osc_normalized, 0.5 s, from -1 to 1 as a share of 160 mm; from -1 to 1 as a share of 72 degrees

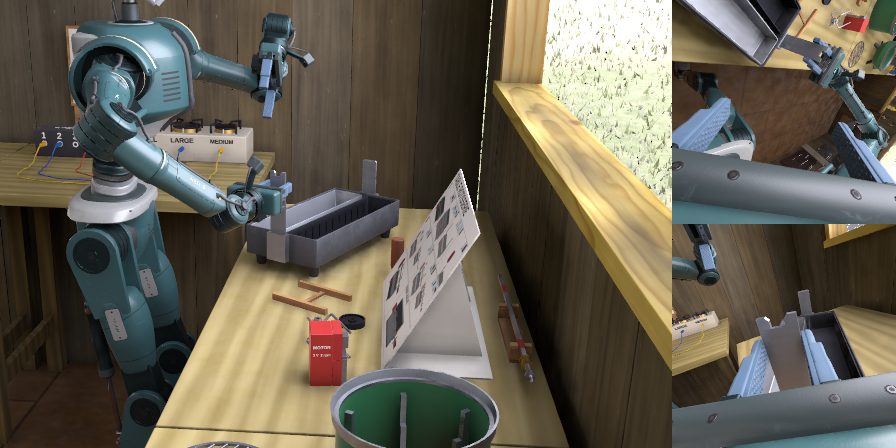R 380 -187 199, 35 94 1, 94 -35 -1, 37. L 329 32 348, -5 -69 -72, 2 -72 69, 110. Base. Camera 581 -1978 705, -4 95 -31, 100 5 2

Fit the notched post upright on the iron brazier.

[-0.001, 0.001, -0.160, 0.000, 0.000, 0.000, 1.00, 0.000, 0.000, 0.000, 0.000, 0.000, 0.000, -1.00, 0.000, 0.000, 0.000]
